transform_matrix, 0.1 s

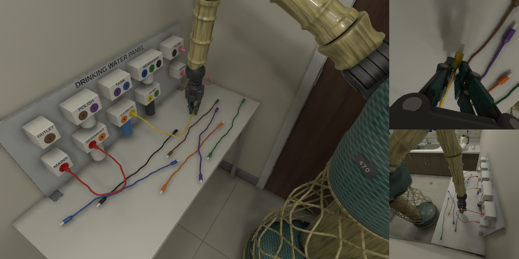R 473 -644 72, -3 -6 -100, -89 46 0, 13. Base. Camera 683 231 867, -17 -67 -72, -98 20 4
matrix: -0.458 -0.889 -0.029 0.473 -0.887 0.458 -0.062 -0.644 0.069 -0.003 -0.998 0.072; gripper: 0.013
base: 0.000 0.000 0.000

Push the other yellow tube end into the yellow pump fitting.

matrix: -0.186 -0.982 -0.019 0.491 -0.980 0.187 -0.069 -0.621 0.071 0.005 -0.997 0.111; gripper: 0.000
